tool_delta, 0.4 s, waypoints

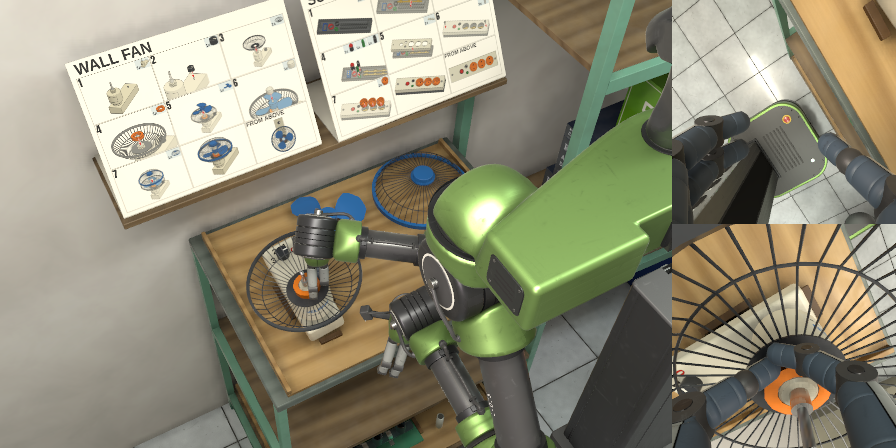R -53 1334 971, 1 100 0, 4 0 -100, 11, tips 0 -11 141, 12 -3 142, -12 38 147. L 87 1356 803, -20 98 -7, 17 10 98, 51, tips 0 35 145, 12 -34 147, -12 -34 147. Base. Camera 2354, -1 77 64, 100 1 0

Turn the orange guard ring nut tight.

R499496502500499494489t500504499i500498500m500488499 L501502500500500500501t500500501i500500500m500500500 B500500500
